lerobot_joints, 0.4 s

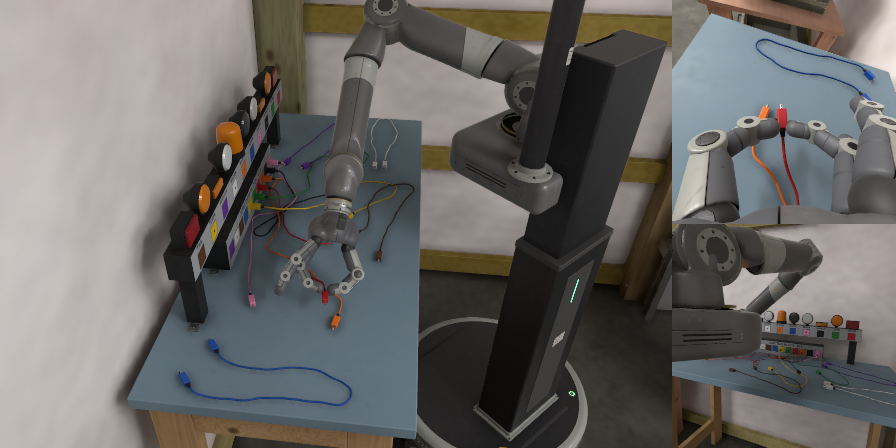R joints -18 72 54 117 -12 1 -2, 110 572 914, -49 59 -64, 63 75 20, 7, tips 0 -17 158, 30 94 176, 0 13 159, -30 94 177. Torso joints 860. Base. Camera -620 1118 1778, 63 -50 -60, -62 -78 0
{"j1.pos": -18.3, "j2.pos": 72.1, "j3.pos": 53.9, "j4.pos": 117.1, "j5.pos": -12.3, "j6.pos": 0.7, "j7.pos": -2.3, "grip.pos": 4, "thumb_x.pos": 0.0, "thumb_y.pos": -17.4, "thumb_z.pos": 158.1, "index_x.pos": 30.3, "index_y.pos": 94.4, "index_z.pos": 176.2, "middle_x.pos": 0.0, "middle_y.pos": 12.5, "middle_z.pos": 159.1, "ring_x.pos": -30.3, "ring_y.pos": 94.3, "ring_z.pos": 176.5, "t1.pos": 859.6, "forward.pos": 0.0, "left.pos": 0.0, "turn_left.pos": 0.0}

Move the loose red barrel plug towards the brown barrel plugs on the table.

{"j1.pos": -10.5, "j2.pos": 77.0, "j3.pos": 54.5, "j4.pos": 119.5, "j5.pos": -26.8, "j6.pos": 20.7, "j7.pos": -20.5, "grip.pos": 0, "thumb_x.pos": 0.0, "thumb_y.pos": -7.9, "thumb_z.pos": 152.6, "index_x.pos": 30.3, "index_y.pos": 94.4, "index_z.pos": 176.2, "middle_x.pos": 0.0, "middle_y.pos": 0.2, "middle_z.pos": 152.6, "ring_x.pos": -30.3, "ring_y.pos": 94.2, "ring_z.pos": 176.6, "t1.pos": 859.6, "forward.pos": 0.0, "left.pos": 0.0, "turn_left.pos": 0.0}
